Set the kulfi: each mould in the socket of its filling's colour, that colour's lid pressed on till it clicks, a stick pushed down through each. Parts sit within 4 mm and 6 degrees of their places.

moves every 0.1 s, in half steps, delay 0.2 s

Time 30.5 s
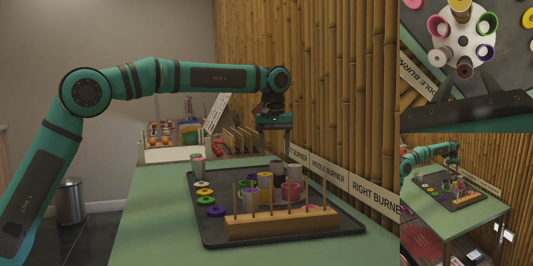C508 R554557530500600500403500524063

R363482567500522500500
R359504569500524500500
R356516570500524500500
R356520570500524500500
R356524570500524500500
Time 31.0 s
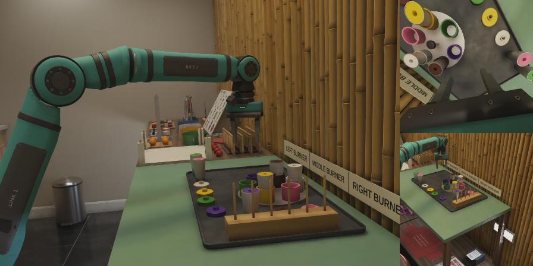C508 R532550542500600500407500536063

R356524570502526501500
R364528565502524501500
R380528558502522501500
R405530545500516500500
R434528531
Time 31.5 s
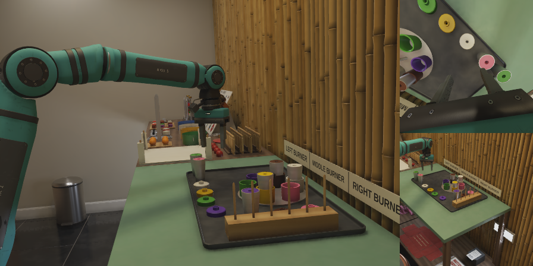C508 R505555555500600500414500550063

R461522517
hold
R490504501
R496500500502500501500
hold
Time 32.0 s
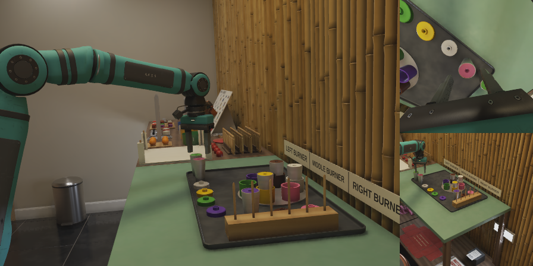C508 R495560560500600499417501555063

hold
hold
R498510499
R498526499
R498544499
R498554499
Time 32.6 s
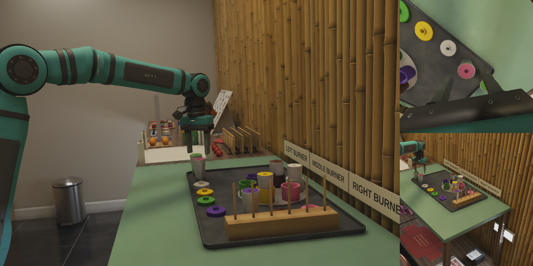C508 R495561561500600500416500555063

R498548499
R498536499
R497522498
hold
hold
